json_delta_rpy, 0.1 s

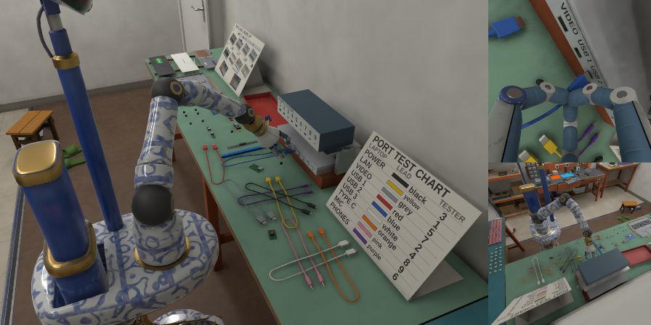R 601 325 864, 63 -5 -77, 37 -85 36, 0, tips 0 -8 133, 5 3 131, -8 6 134. Base. Camera 28 -839 1722, 27 77 -57, 94 -35 -3

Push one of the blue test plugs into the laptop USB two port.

{"arm": {"position": {"x": 1.9, "y": -0.4, "z": -0.4}, "grip": 0.04}}
